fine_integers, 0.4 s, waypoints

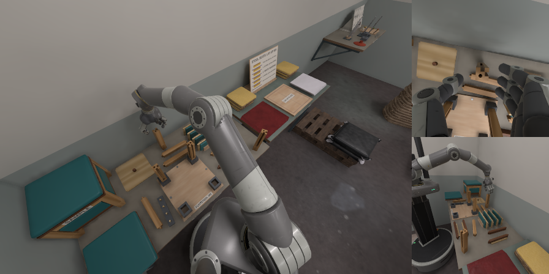R 446 672 266, 9 21 -97, 92 -38 0, 74, tips 0 -50 176, 30 47 178, 0 48 178, -30 47 178. Base. Head 19 55. Camera 10 181 961, 55 18 -82, 32 -95 0
44630,67174,26602,-24981,-16691,-2873,7444,0,-4953,17607,3034,4704,17825,0,4821,17820,-3034,4710,17825,0,0,0,3243,9527

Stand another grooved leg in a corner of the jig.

45359,67663,26503,-24877,-16672,-3117,7468,0,-4986,17561,3034,4695,17832,0,4845,17821,-3034,4724,17829,28,0,-1,3243,9528
